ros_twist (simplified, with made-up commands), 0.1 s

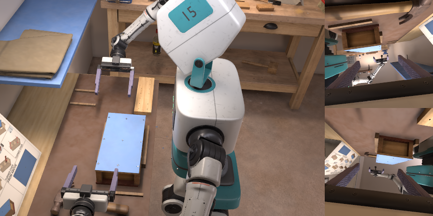R 395 -246 1011, 0 93 -37, -100 0 1, 128. L 396 175 1006, -1 -97 -26, 100 -1 0, 128. Base. Camera 201 921 1974, -1 -75 -66, -100 -4 6

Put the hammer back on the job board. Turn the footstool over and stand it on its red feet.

finished: true
